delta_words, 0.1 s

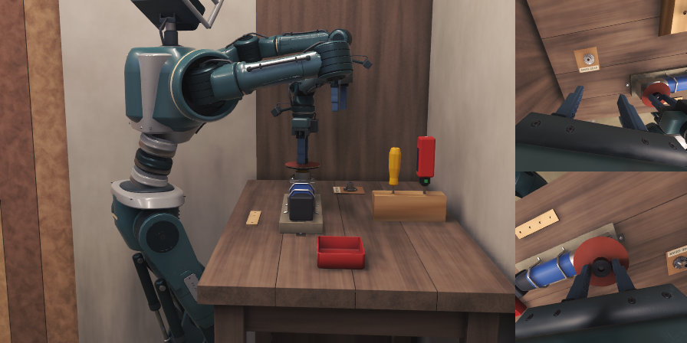R 130 300 1812, 0 100 1, 24 -1 97, 39. L 256 165 1987, 0 100 0, -45 0 -89, 62. Base. Camera 448, 0 18 98, 100 0 0

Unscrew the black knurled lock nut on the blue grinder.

R right 0 cw 7 L right 0 B500500500
